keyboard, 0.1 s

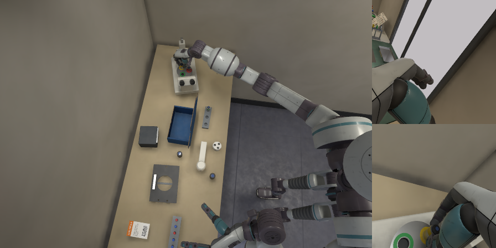R -56 1413 1024, -1 100 0, -81 -1 59, 8, tips 19 37 154, 25 76 155, 9 55 88. L 19 940 -3, -77 47 44, 49 -1 87, 119, tips 21 14 152, 30 -130 154, 6 -130 154. Base. Camera 1518, -2 92 38, 100 2 0

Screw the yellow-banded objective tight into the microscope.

R> thumb -2 -8 1 index 0 7 1
